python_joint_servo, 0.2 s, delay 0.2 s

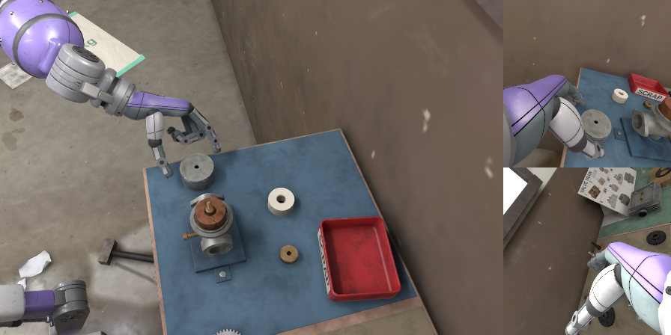R joints 88 107 -28 141 -117 66 -18, 467 -353 270, 88 37 -29, 26 -90 -36, 96, tips 15 -12 123, 21 106 124, 4 106 125, -13 107 122. L joints 94 74 -73 138 34 -45 114, 487 124 40, 20 -70 -69, -96 -28 0, 52, tips 15 -1 124, 15 -92 125, 6 -44 74, -10 -40 65. Torso joints 323. Camera 470 -281 611, 16 52 -84, 96 -28 1
right.servo_j([1.543, 1.868, -0.491, 2.456, -2.039, 1.155, -0.311])
right.gripper.move(0.096)
right.move_thumb(0.015, -0.012, 0.123)
right.move_index(0.021, 0.106, 0.124)
right.move_middle(0.004, 0.106, 0.125)
right.move_ring(-0.013, 0.107, 0.122)
left.servo_j([1.649, 1.287, -1.278, 2.402, 0.598, -0.793, 1.989])
left.gripper.move(0.052)
left.move_thumb(0.015, -0.001, 0.124)
left.move_index(0.015, -0.092, 0.125)
left.move_middle(0.006, -0.044, 0.074)
left.move_ring(-0.010, -0.040, 0.065)
torso.move(0.323)

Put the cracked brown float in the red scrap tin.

right.servo_j([1.543, 1.867, -0.487, 2.453, -2.035, 1.158, -0.314])
left.servo_j([1.903, 1.220, -1.286, 2.419, 0.900, -1.033, 1.783])
left.gripper.move(0.047)
left.move_thumb(0.015, -0.006, 0.124)
left.move_index(0.015, -0.087, 0.125)
torso.move(0.321)
